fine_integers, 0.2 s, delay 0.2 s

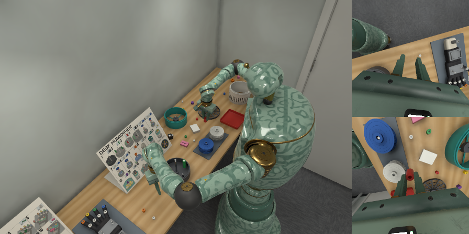R 360 -244 158, 1 -1 -100, 94 -33 1, 19. L 434 333 215, -22 26 -94, 74 67 1, 28. Base. Camera 141 858 1251, 26 -67 -69, -95 -30 -6
36020,-24412,15839,25527,18119,-26,1941,43385,33283,21503,-11374,-25800,-2093,2841,0,0,0

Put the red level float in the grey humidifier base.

36063,-24359,15847,25516,18113,-64,141,43425,33349,21457,-11370,-25800,-2063,2841,898,2096,-3
